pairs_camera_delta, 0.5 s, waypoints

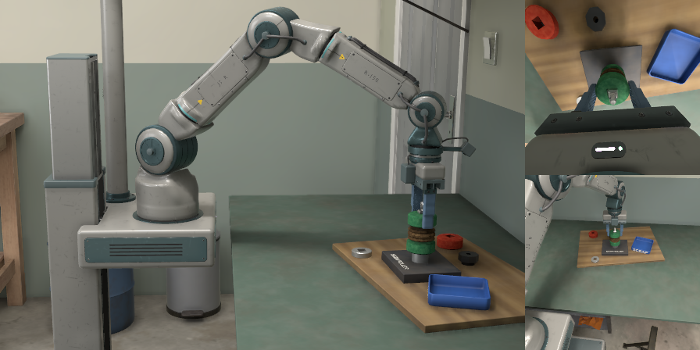R 327 89 1568, 0 98 21, 14 21 -97, 57. Base. Camera 549, 0 -98 -22

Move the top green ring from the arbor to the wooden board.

position x=-2 y=-68 z=-2 rotation rx=+0.0 ry=+0.1 rz=-0.4 grip=-5 | base forward=+0 left=+0 turn_left=+0.0
